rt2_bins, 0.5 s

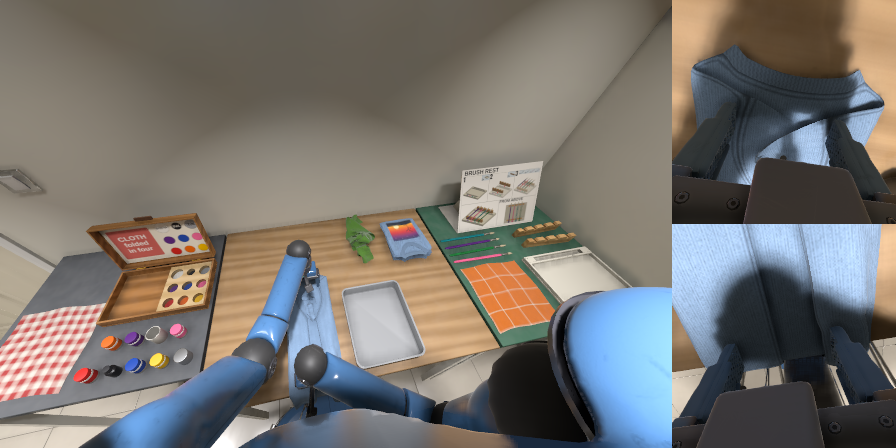R 228 22 32, 0 0 -100, 1 -100 0, 82. L 547 27 31, 0 0 -100, 0 -100 0, 85. Base. Camera 109 -15 845, 66 -12 -74, -18 -98 0

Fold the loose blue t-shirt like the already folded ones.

0 134 122 149 128 128 150 34 129 131 147 126 128 106 47 128 128 128
